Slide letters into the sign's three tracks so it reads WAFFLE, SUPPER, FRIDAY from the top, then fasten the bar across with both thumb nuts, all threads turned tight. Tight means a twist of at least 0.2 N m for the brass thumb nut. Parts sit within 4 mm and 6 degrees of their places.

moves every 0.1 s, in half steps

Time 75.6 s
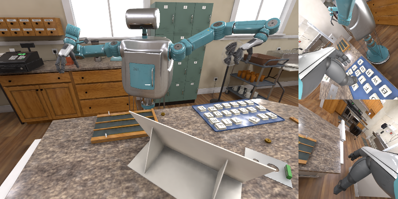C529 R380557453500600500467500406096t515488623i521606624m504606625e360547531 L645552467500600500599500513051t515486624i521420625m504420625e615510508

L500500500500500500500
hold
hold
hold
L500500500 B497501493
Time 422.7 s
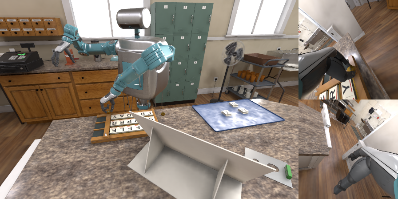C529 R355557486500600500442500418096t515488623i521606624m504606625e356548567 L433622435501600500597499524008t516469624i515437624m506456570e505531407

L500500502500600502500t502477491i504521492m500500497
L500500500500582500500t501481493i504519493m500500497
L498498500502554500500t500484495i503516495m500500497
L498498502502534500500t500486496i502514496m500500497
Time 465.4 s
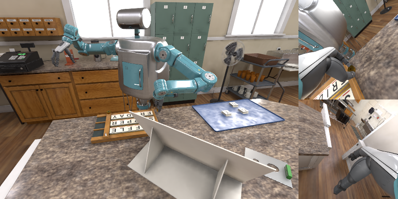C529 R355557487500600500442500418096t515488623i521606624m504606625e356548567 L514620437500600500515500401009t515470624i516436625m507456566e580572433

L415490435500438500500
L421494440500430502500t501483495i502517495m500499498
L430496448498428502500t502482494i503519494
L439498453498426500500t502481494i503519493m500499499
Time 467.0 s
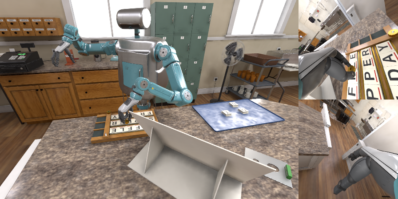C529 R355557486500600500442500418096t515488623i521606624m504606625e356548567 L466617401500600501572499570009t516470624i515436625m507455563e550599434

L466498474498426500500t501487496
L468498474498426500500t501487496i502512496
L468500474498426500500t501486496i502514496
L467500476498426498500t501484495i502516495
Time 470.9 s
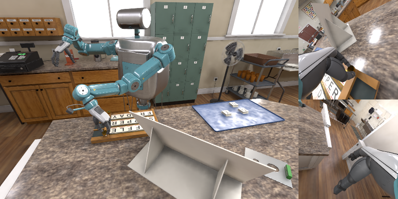C529 R355557487500600500442500418096t515488623i521606624m504606625e356548567 L442619383500600500406500534009t516469624i515436625m507455563e472576441

L496502501
L497502504
L499502506
L501502506
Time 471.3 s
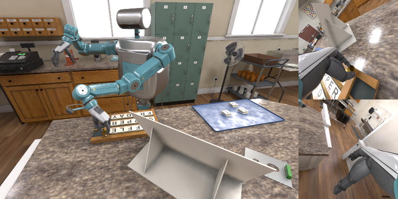C529 R355557486500600500442500418096t515488623i521606624m504606625e356548567 L442619383500600500406500534009t515470624i515436625m507455563e472576441

L503502505
L504504503
L506504501502500500500
L505504497
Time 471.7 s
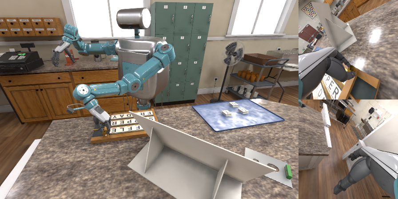C529 R355557487500600500442500418096t515488623i521606624m504606625e356548567 L442619384500600500406500534009t516470624i515437625m507455563e472577442

L503504494t502481494i503518494
hold
L499500496
L496498497
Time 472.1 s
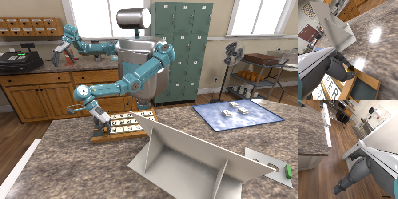C529 R355557486500600500442500418096t515488623i521606624m504606625e356548567 L442620383500600501406500534009t515470624i516437625m507455563e472577441

L494500497
L496500499
L500502502t503483494i503517494
hold
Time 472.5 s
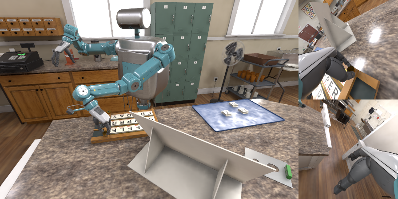C529 R355557486500600500442500418096t515488623i521606624m504606625e356548567 L442620383500600500406500534009t515469624i516436625m507455563e472576441

hold
L500500500
Lt503482494i502520493
Lt503481494
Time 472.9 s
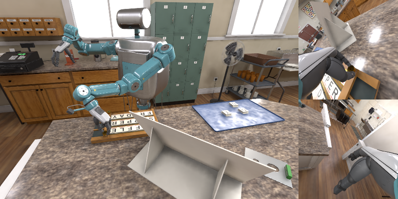C529 R355557486500600500442500418096t515488623i521606624m504606625e356548567 L442620383500600500406500534009t515469624i517436625m507455563e472577441

Lt503482494i502519493
L500504500t503483495i502517494
L502508500t503485496i502516495
L502510500i502515495
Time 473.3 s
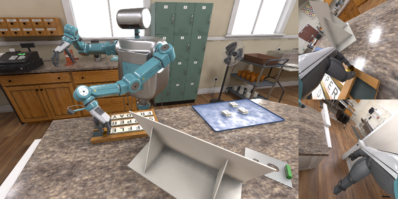C529 R355557487500600500442500418096t515488623i521606624m504606625e356548567 L442621384500600500406500534009t516470624i516436625m507455563e472577441

L502506500500502500500t502486496i502514496e509508495
L502504498500516500500t501487496i501513496e516524501
L500502498498532500500t501488496i501512496e527542507
L501500496498556500500t501488497e550564502
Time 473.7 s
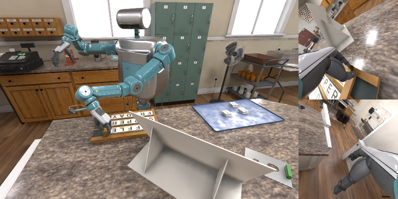C529 R355557487500600500442500418096t515488623i521606624m504606625e356548567 L442622384500600500411500545009t516470624i515436625m507455563e475582442

L500500498500578500500t501489497i502511497e579570487
L500500498500590500500t501487497e598560470
L500502500500590500500t501490498i501509498e596546469
L500502502502578500500t500496499i500503499
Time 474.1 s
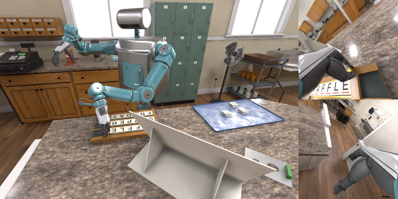C529 R355557486500600500442500418096t515488623i521606624m504606625e357547567 L443622383500600499452501588010t516471624i515437625m507455563e493595437

L500502502502560500500t500501500i500499500
L500504500500534500500i500499500
L500504500500512500500t499502500i500499500
L500506500t499503500i500498500
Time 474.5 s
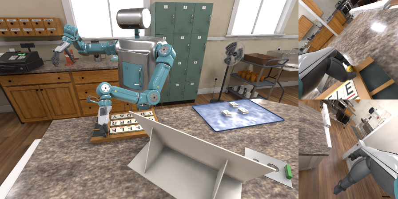C529 R355557486500600500442500418096t515488623i521606624m504606625e356548567 L443622383500600500479500598012t517472625i515435625m507455563e501598436

Lt500504500i500497500
hold
L500502500i500499500
Lt500502500
hold
Lt500502500
hold
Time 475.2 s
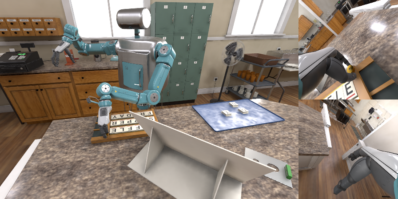C529 R355557486500600500442500418096t515488623i521606624m504606625e356548567 L443623383500600500479500598017t516475624i515432625m507455563e501598436

Lt500502500
L500498500500490500500
L500496498500472500500
L498496498500442500500m500501502
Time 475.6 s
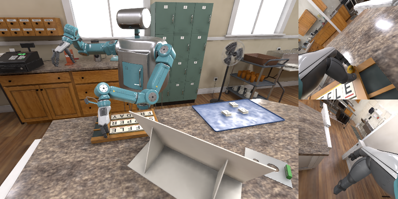C529 R355557486500600500442500418096t515488623i521606624m504606625e356548567 L443622383500600500465500593019t516477624i515432625m507455563e499597436

L498496498500414500500t499498500m499501512
L499496496498402500500t499497500i500503500m499501511e401442522
L500498498498404500500t499499500i500502500e398428526
L499502504500426498500t499496500i500505500e422430516
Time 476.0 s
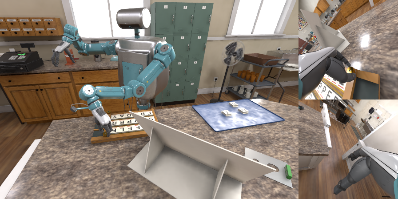C529 R355557486500600500442500418096t515488623i521606624m504606625e356547567 L442622383499600500413499550015t515475624i515433625m506457574e479585440

L499500506500452498500t500496500
L500500502500486498500
L500500500500518500500i500503499
L500500498498554500500t501490497i502512496m500500498e548560504
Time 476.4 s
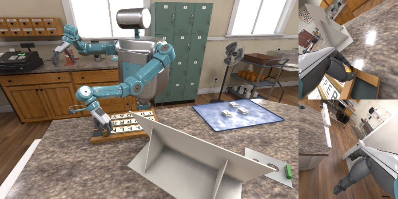C529 R355557486500600500442500418096t515488623i521606624m504606625e356548567 L442622383500600500410500543011t515472624i515435625m506457574e475581441

L500498498498584502500t501481494i503520493m500500497e586576484
L500500500500600500500t501481494m500500497e609568465
L500500502502604500500t501480493i503519493m500500497
L500502502502602500500t501480494i503518494m500500497e599538476
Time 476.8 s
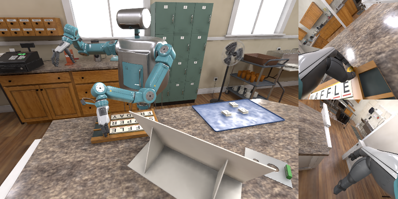C529 R355557486500600500442500418096t515488623i521606624m504606625e356548567 L442622383500600500466500594009t516471624i515438625m506457570e495595436

L502500502500602500500t501482494i503517494m500500497
L502500500500602500500t501483495m500500497
L502502500502602500500t500486496i502516495m500500497
L502500500502602500500t500487496i502514495m500500497
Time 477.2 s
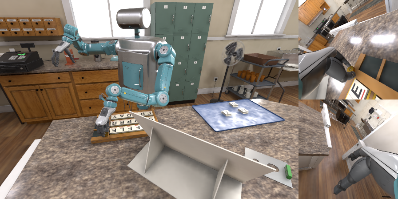C529 R355557486500600500442500418096t515488623i521606624m504606625e357547567 L442622383500600500539500592009t516470624i515437625m506456566e514599431

L502500500502602500500t499488497i502513496m500500497
L502502498502602500500t499489497i502513496
L502500498502602502500t500490497m500499498
L502500498502602502500e518466464
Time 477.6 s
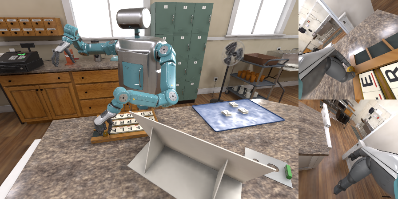C529 R355557487500600500442500418096t515488623i521606624m504606625e357547567 L442622384501600500588499548009t515471624i515437625m506456564e526594424

L503500496502602500500i502512496m500499499
L503500496502602500500t500489497i502513496
L503500496500600502500i502512497
L503500496500586502500t500496499i501505499
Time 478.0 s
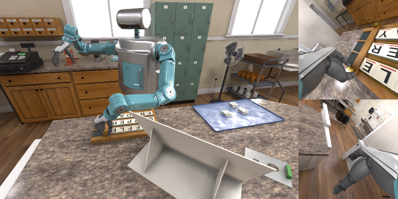C529 R355557487500600500442500418096t515488623i521606624m504606625e356548567 L442622384500600500597500476010t516471624i515437625m506455563e521585417

L501498496502566500500t500501500i500499500
Li500499500
L500500498500494500500t499502500i500499500
L500502498500450500500t499502500i500498500
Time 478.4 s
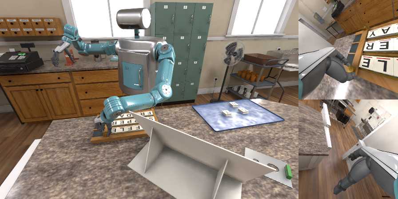C529 R355557486500600500442500418096t515488623i521606624m504606625e356548567 L442622383500600500588500452013t516473624i515435625m506455563e515580415

L500502498500416500500t500503500i500497500
L500500500500398500500t500502500
L500498502500394500500i500498500m500500501e543546535
L500498502500396502500t500501500m500501503
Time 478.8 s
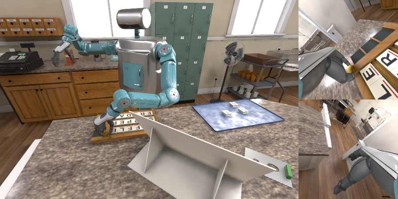C529 R355557486500600500442500418096t515488623i521606624m504606625e356548567 L443622383501600500596499528017t516475624i515431625m506455563e526590420

L498500500500396502500i500499500m500501507
L500500498500394500500t500502500i500499500m500502507
L498500500500394500500i500499500m500500506
L498500502500394500500m500500505
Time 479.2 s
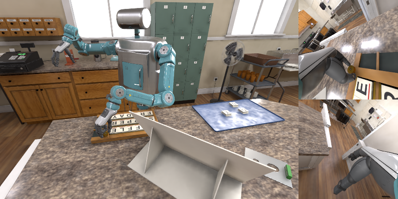C529 R355557486500600500442500418096t515488623i521606624m504606625e356548567 L442622383499600500549500587018t515476624i515430625m506457571e521597428

L500500500500394498500m500500502
L500500500500394498500t500500501m500500502
L498500502500394498500
L498502502501394496500
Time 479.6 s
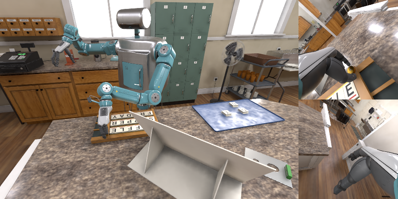C529 R355557486500600500442500418096t515488623i521606624m504606625e356548567 L442622383498600500473499596019t515477625i515430625m506457574e503598435

L498500502501394496500t500498500i500502500e401454512
L500498500500398498500t500496499i500504499e396446526
L500498498500404498500t500498500i500501500e393434535
L499502506500422498500t500499500i500504500e413430524
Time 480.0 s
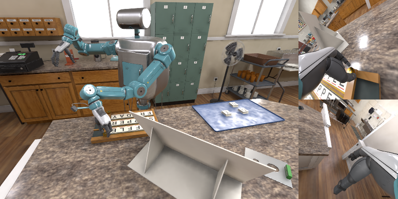C529 R355557486500600500442500418096t515488623i521606624m504606625e356548567 L443622382499600500415499553016t515475625i515432625m506457574e481587440

L499504508501444496500
L499502504i500505500
L500500502500510500500t500490498i501507498m500499500
L498498500500544500500t500497500i500501500e535554510
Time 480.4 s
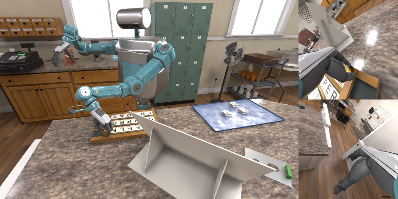C529 R355557486500600500442500418096t515488623i521606624m504606625e357547567 L443622383500600500411500545011t516472624i516436625m506457574e475580441

L500498500500576500500t500497499i500503499e572574492
L500500500500596500500t500489497i501513497m500500498e604570470
L499502504502604500500t501479493i503521492m500500497e609556467
L501504504502604498500t500478492i503520492m500500497
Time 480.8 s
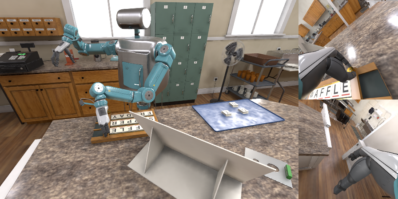C529 R355557486500600500442500418096t515488623i521606624m504606625e356548567 L442622383500600499460500592009t518471624i516439625m506456571e493594436

L503502505502602498500t499479494i503519493m500500497
L504502503502602500500t498482495i503517494m500500497
L506502501502602500500t498483495m500500497
L506502501502602500500t497487496i503515495m500500497
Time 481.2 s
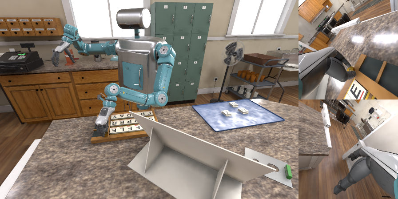C529 R355557487500600500442500418096t515488623i521606624m504606625e356548567 L442622383500600500534500594008t518470624i516438625m507456568e512599432

L506504499502602500500t496489497i502513496m500500497
L506504499500602500500t496491498i501511497m500500497
L507502497500600500500t497493498i501509497m500500497
L507502495502600500500t498494498
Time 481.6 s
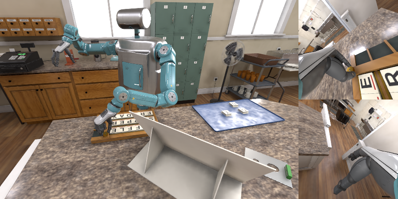C529 R355557487500600500442500418096t515488623i521606624m504606625e356548567 L442622384500600499585500553009t516470624i516437625m507456564e525595425

L505502493502602500500t498495498i501508498m500499498
L505502493502602500500t498494498
L503502492502600500500t498490497i501512496
L501502492502590500500t499495499i501506498
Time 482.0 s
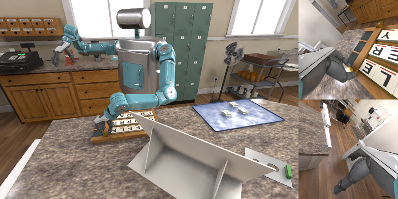C529 R355557487500600500442500418096t515488623i521606624m504606625e356548567 L442622384500600500596500473010t517471624i515438625m507455562e522585417

L501500492500574500500t500501500i501500500m500501501
L501500494500550502500t499501500i500499500
L501500494t498502500i500499500
L501498496500506500500t499502500i500499500
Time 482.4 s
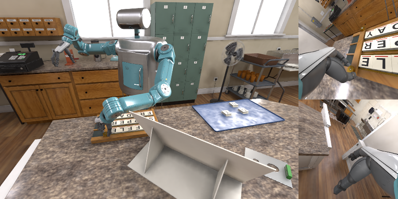C529 R355557486500600500442500418096t515488623i521606624m504606625e356548567 L442622383499600500584501446013t517473624i516435625m507456563e513579414

L500498498t499503500i500498500
Li500497500
hold
L500500500500492500500m500500501
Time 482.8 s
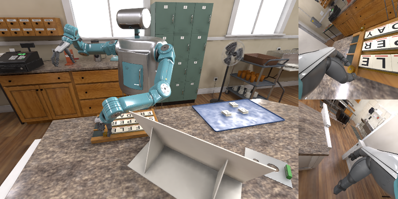C529 R355557486500600500442500418096t515488623i521606624m504606625e356548567 L442622383500600500584500445017t516476624i516432625m507456563e513579414

L500502500500482500500i500499500m500501506
L500502500500458500500t499501500i499499500m500501507
L500500500500424500500i499499500m500500506
L502500500500402500500i500499500m499500505
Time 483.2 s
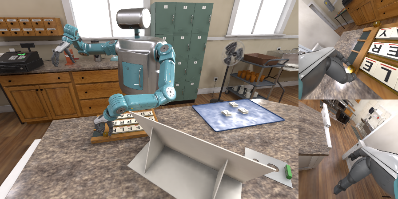C529 R355557486500600500442500418096t515488623i521606624m504606625e356548567 L443622383501600499599499484018t516476624i515431625m507457571e521584416

L500500502500396500500i500499500m500500502e545548534
L498500502502396502500m500500502
L498500500502396502500m500499502
L500500500500394500500
